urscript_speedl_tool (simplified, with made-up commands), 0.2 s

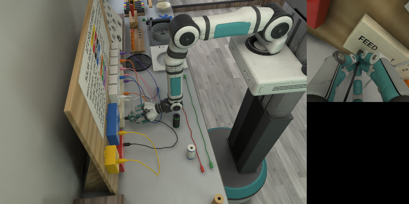R -167 964 717, -93 35 -8, 2 29 96, 8, tips 0 -10 145, 12 -3 146, 5 10 145, -8 10 147, -11 -3 146. Base. Camera 1059, -4 76 65, 100 5 0

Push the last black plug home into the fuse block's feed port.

speedl(in_tool([0.009, -0.002, 0.021, 0.00, 0.00, 0.00]), a=5)
rq_move(255)
set_thumb([0.000, 0.000, 0.000])
set_index([0.000, 0.000, 0.000])
set_middle([0.000, 0.000, 0.000])
set_ring([0.000, 0.000, 0.000])
set_little([0.005, 0.000, 0.000])
set_base([0.000, 0.000, 0.00])
